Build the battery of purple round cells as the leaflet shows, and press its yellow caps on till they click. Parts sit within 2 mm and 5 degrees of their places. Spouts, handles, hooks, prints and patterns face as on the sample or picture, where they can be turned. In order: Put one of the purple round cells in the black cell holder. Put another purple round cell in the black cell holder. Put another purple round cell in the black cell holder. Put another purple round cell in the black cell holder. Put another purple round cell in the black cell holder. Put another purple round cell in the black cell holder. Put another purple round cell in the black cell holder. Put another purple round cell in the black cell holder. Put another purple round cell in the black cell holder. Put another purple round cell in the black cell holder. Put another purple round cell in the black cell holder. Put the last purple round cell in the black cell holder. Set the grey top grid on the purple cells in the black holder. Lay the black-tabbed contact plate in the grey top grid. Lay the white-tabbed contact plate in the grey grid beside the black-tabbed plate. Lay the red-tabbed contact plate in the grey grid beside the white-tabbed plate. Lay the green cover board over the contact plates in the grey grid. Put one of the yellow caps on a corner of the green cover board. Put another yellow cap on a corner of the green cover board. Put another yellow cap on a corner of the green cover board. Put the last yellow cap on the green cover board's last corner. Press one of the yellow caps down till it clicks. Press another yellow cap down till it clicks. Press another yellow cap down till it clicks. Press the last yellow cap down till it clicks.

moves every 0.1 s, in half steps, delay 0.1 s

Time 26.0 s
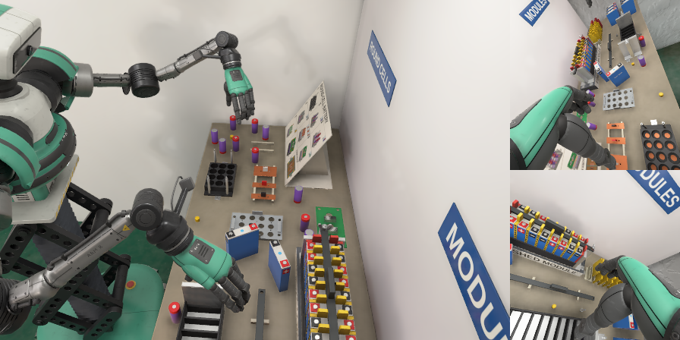C541 R487664351500600500595500468096t515488623i521606624m504606625r487607622l472604602e391653333 L489664512500600500464500593086t515512623i518395624m504428617r487423620l473411608e411653542

L500500500i498500500m502518469l505539455
Lm501504487l501511465
Lm500501494l500499484
Lm500500495r500499495l500499494
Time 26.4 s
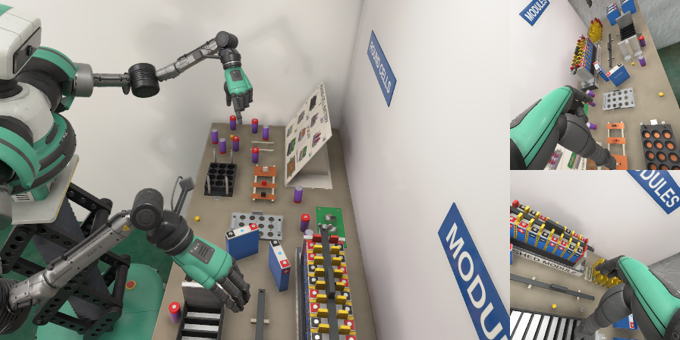C541 R487664351500600500595500468096t515488623i521606624m504606625r487607622l472604602e391653333 L490664512500600500463500593072t515512623i516395624m506456578r490461571l478462564e411653542

Rm500498500 Ll501500497
Ri498500500m500481499r500489501l500498501
Ri496500500m500456485r500458494l502476507
Ri495500500m502445462r502437467l506446496
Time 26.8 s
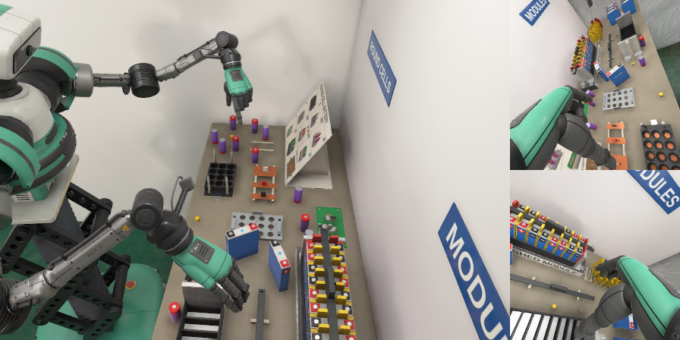C541 R487664351500600500595500468096t515488623i520606624m504594625r487600622l472602603e391653333 L490664512500600500464500593072t515512623i515394624m506456574r490460567l479461560e411653542

Rm502459456r503449448l507439468
Ri498500500m502482469l504463454
Rl502489463
Rm500499494l500500484
